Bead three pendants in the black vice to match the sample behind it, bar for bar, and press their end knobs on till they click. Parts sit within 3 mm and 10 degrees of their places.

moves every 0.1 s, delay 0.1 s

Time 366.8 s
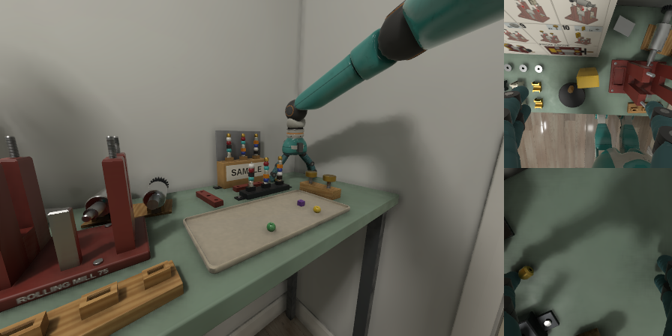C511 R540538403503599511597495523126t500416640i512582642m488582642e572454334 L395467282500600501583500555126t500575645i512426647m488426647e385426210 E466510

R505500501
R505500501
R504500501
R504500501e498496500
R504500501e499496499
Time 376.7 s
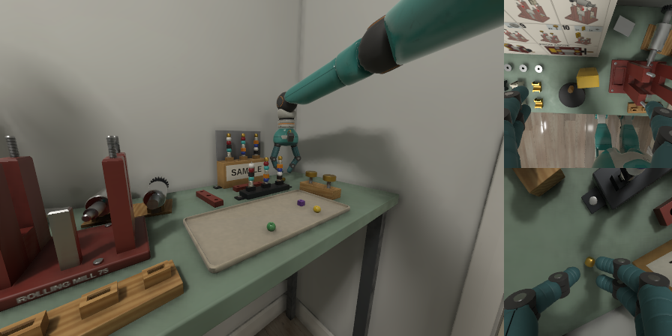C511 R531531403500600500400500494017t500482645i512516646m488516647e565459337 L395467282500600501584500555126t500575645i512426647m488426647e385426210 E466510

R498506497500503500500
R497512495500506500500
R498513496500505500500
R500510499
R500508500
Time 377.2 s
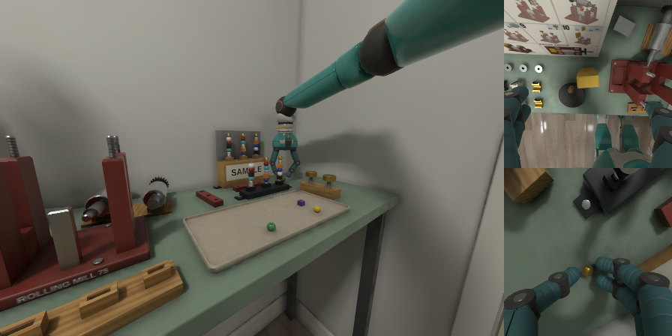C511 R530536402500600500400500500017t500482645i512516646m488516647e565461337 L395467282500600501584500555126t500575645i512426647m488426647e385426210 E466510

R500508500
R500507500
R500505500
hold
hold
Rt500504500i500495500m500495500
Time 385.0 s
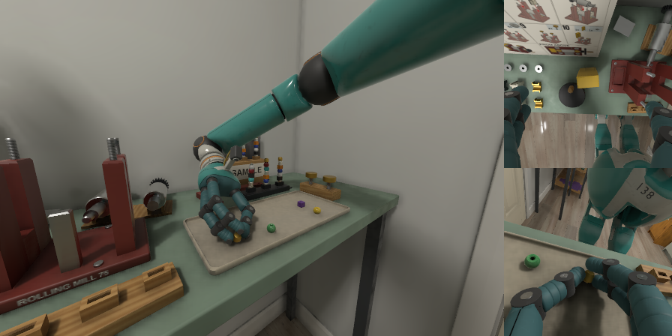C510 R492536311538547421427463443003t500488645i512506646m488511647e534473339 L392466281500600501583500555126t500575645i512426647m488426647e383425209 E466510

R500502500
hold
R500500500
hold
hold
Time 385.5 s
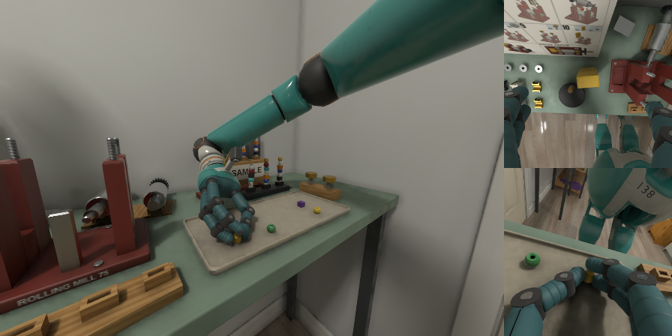C510 R492537311538547421427463443003t500488645i512506646m488511647e533473339 L392466281500600501583500555126t500575645i512426647m488426647e383425209 E466510

hold
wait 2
R500500500500500499500t500502500m500496499
Rt500501500m500499500
Rt500499500i500501500m500501500
R500500500t500497500i500503500m500502500
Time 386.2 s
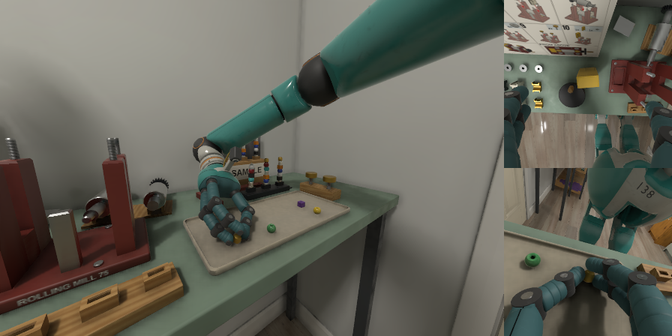C510 R492537311539547421427463443004t500488646i512506646m488512647e533473339 L392466281500600501583500555126t500575645i512426647m488426647e383425209 E466510

R500499500t500496499i500505500m500504499
Rt500493500i500509500m500505499
Ri500509501
Rt500497501m500502500
Rt500497501
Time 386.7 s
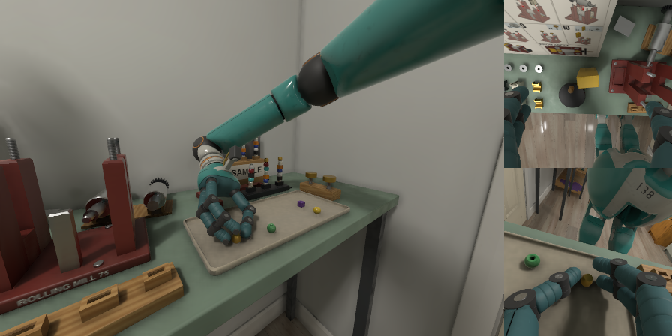C510 R492536311539547421427463443016t500483645i512515646m488517647e533473339 L392466281500600501583500555126t500575645i512426647m488426647e383425209 E466510

Ri500502500
R500500500
R500498500t500497501i500501500
R500495500t500497501
R500491500t500499500
R500489500t500501500
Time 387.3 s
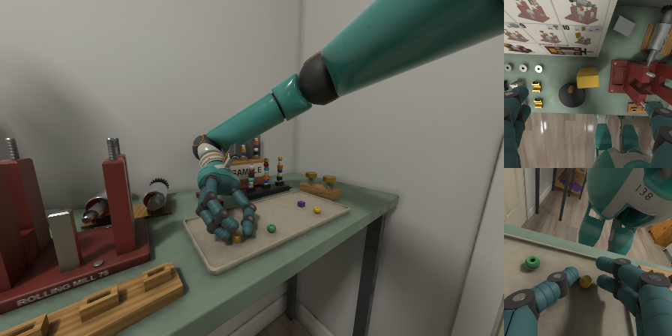C510 R492534311539547421427463443020t500480646i512517646m488517647e534472339 L392466281500600501583500555126t500575645i512426647m488426647e383425209 E466510

R500488500501503499500
R500489500504506498500
R501492500507509497500
R501495499509512497500
R501497499510514496500
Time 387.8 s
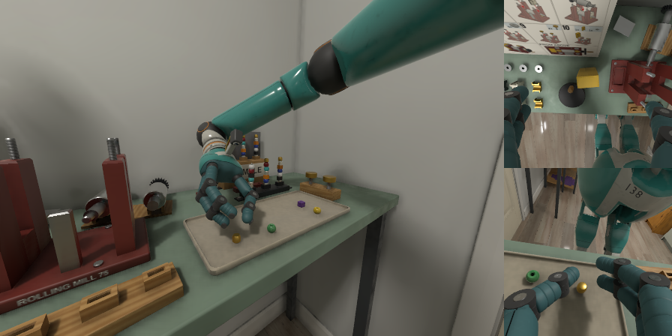C510 R492529311530554421418471450019t500482646i512517646m488517647e541466340 L392466281500600501583500555126t500575645i512426647m488426647e383425209 E466510

R501498500510514496500e516483500
R500498500511513496500
R501498500511513496500
R501499499510514496500
R501499499510514496500
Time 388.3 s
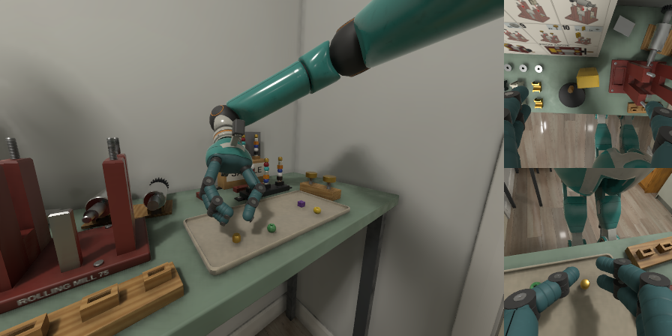C510 R492529311515567427406487469019t500482646i512517646m488517647e550457339 L393466281500600501583500555126t500575645i512426647m488426647e383425209 E466510

R500499499511514496500
R500498499510514496500
R501499499510514496500
R501500499511513496500e511484495
R500499499511513496500
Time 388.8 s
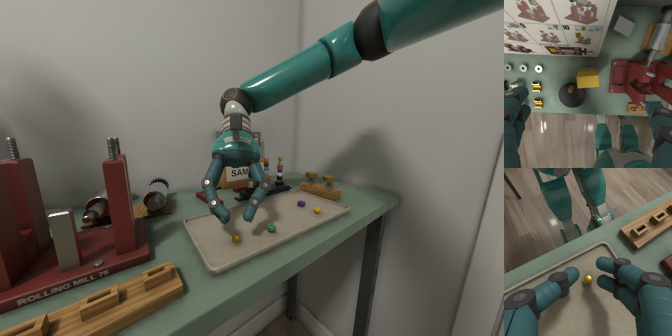C510 R492529310503580440400498493019t500482646i512517646m488517647e558450337 L393466281500600501583500555126t500575645i512426647m488426647e383425209 E466510

R500499499510514496500
R501500499510514495500
R500500499510513496500
R500501499510513496500
R500501499511514496500
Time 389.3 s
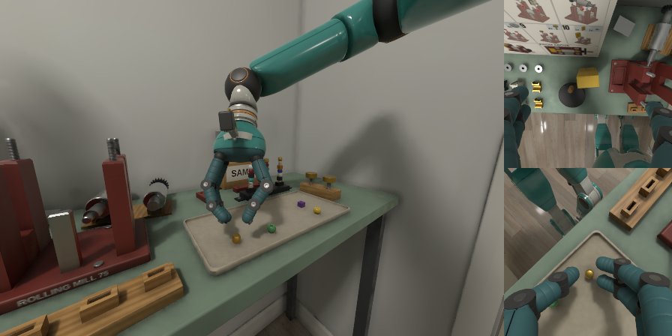C510 R492529310496590457402505519019t500482646i512517646m488517647e562444334 L392467281500600501583500555126t500575645i512426647m488426647e383425209 E466510

R500501499511514496500
R500500498510514496500e496486495
R500501498510514495500
R499501498511514495500
R499502499511514496500
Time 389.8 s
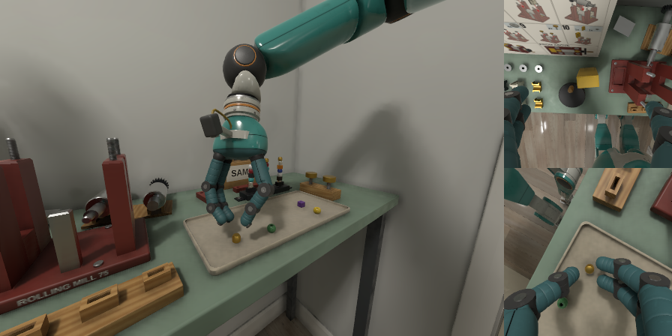C510 R492530310495597478411506545019t500482646i512517646m488517647e560437332 L392466281500600501583500555126t500575645i512426647m488426647e383425209 E466510

R500502499510513496500
R500503498510514496500
R500503499510514496500e486497500
R500503499509511496500
R500503499506508497500
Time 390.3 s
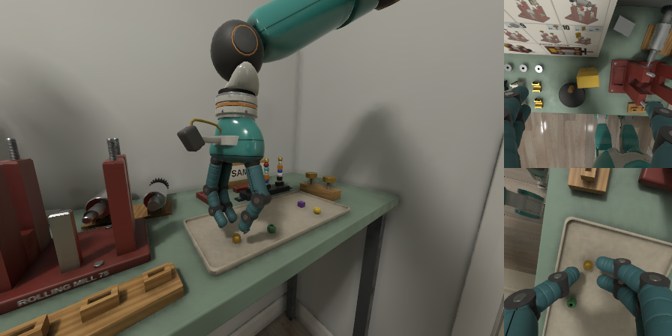C510 R492531310499600497424502566019t500482646i512517646m488517647e553433331 L393466281500600501583500555126t500575645i512426647m488426647e383425209 E466510

R499501499503505499500
hold
hold
hold
R502505500501500500500t500504499i500498500m500498500
R504510500501499500500t500513495i500491497m500491497
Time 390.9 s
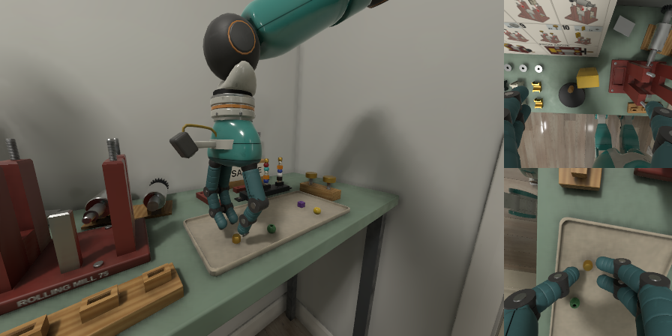C510 R492532310500600500427500569019t500482646i512517646m488517647e551433331 L392467281500600501583500555126t500575645i512426647m488426647e383425209 E466510

R504512500t500505498i500497499m500497499
R502511500t500512495i500490497m500490497
R500508500t500494503i500503502m500502502
R499505500t500494503
Rt500491504m500505502
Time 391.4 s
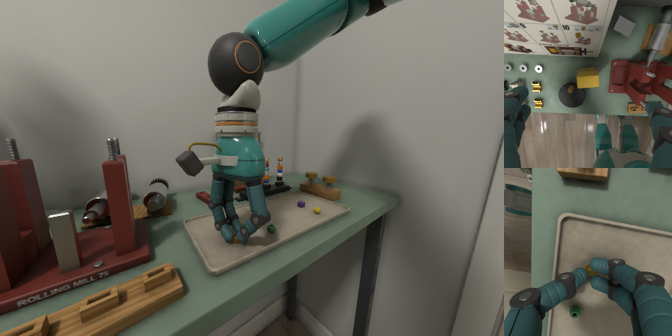C510 R493537310500600500427500568007t500487644i512512646m488511646e550436333 L392467281500600501583500555126t500575645i512426647m488426647e383425209 E466510

Ri500504501
Rt500495502m500504501
Rt500495502i500504501m500504501
R501502500t500501501i500498501m500498501
Rt500503501i500496501m500496501
Rt500504500
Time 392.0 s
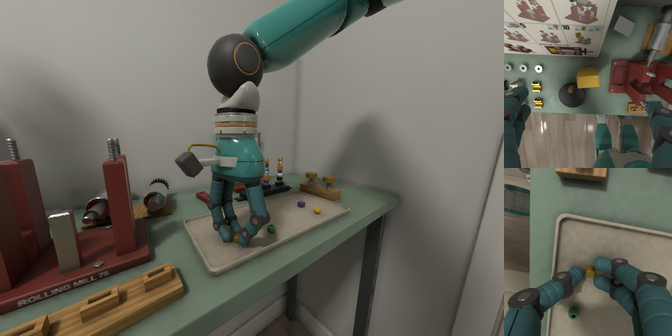C510 R493537310500600501427499568009t500487646i512513647m488512647e550435333 L392467281500600501583500555126t500575645i512426647m488426647e383425209 E466510

Rt500505500i500494500m500494500
Rt500506500i500494500m500494500
Rt500501499i500498499m500498499
Rt500504498i500497498m500496498
Rt500507496i500495497m500493497
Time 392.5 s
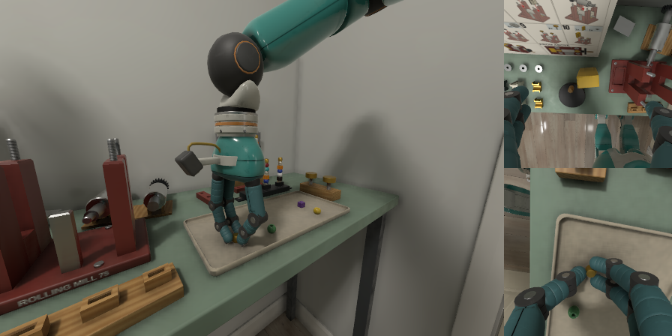C510 R493537310500600501427499568004t500489646i512510647m488510647e550435333 L392467281500600501583500555126t500575645i512426647m488426647e383425209 E466510

Rt500509496i500494497m500492497
Rm500493497
Ri500494498
hold
hold
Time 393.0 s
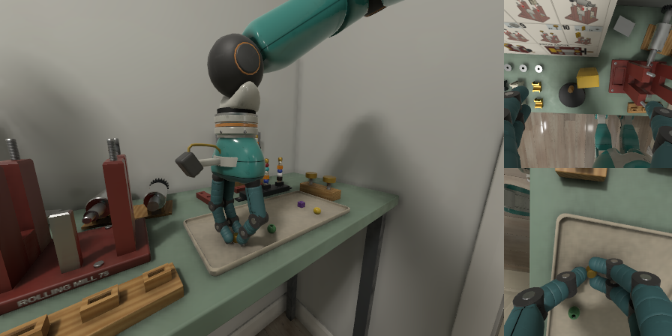C510 R493537310500600501427499568001t500491645i512509646m488509646e550436333 L393467281500600501583500555126t500575645i512426647m488426647e383425209 E466510

R501500500
R501495501
R500482505500502500500
R500470512500503500500
R502464525500504500500
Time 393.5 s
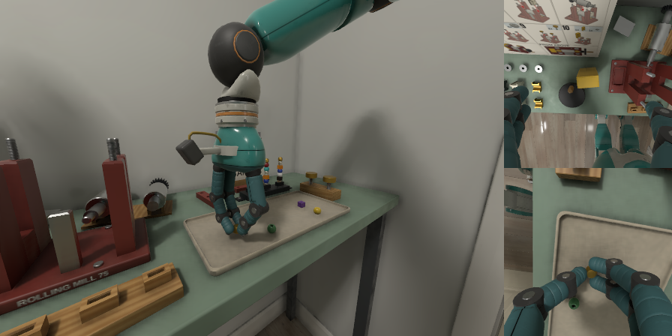C510 R493528314500600500429500570001t500491645i512509646m488509646e555433331 L393467281500600501583500555126t500575645i512426647m488426647e383425209 E466510

R503464536500505500500e531500495
R504469544500505499500
R505475548500505499500
R504480551500505500500
R505485552500505500500
